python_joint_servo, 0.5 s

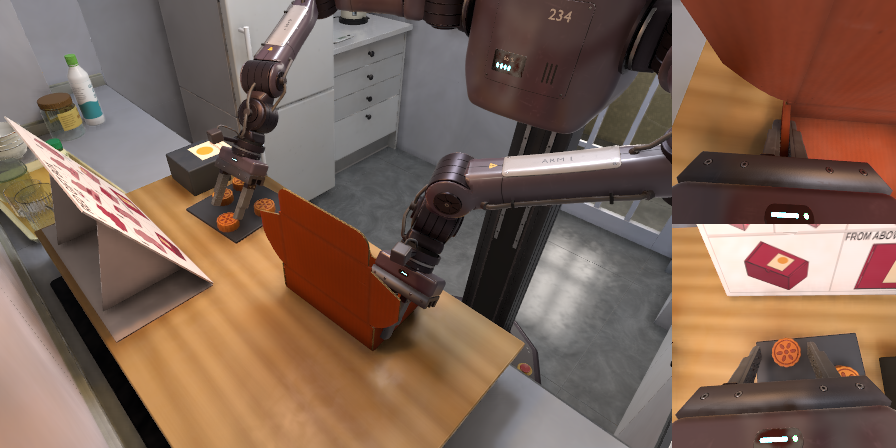R joints 89 71 -112 96 -34 -13 -76, 585 -387 146, 56 4 -83, 8 -100 0, 66. L joints 82 22 -107 92 -56 -42 -24, 575 52 120, 59 3 -81, 4 -100 0, 9. Torso joints 864. Camera 938 313 711, -54 -55 -64, -71 70 -1
right.servo_j([1.552, 1.248, -1.960, 1.667, -0.594, -0.226, -1.318])
right.gripper.move(0.066)
left.servo_j([1.428, 0.379, -1.868, 1.598, -0.972, -0.738, -0.426])
left.gripper.move(0.009)
torso.move(0.864)

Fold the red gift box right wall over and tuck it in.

right.servo_j([1.521, 1.188, -2.037, 1.594, -0.484, -0.209, -1.320])
left.servo_j([1.427, 0.382, -1.869, 1.601, -0.972, -0.740, -0.426])
left.gripper.move(0.044)
